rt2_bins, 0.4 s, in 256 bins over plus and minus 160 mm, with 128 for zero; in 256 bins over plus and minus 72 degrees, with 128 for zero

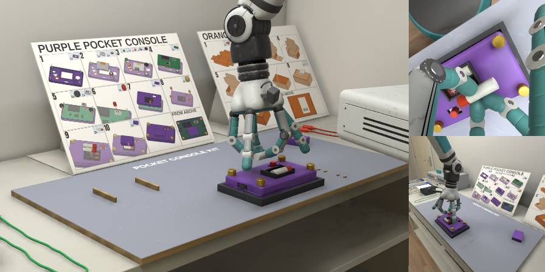R 380 203 80, -23 -5 -97, 90 36 -23, 12, tips 0 -13 133, 95 -31 143, 8 12 133, -8 12 133, -95 -31 142. Base. Camera -617 859 424, 86 -45 -25, -46 -89 2

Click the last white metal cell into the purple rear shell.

0 130 111 117 125 130 121 255 128 128 128 128 128 128 128 128 128 128 128 128 130 129 129 128 128 128
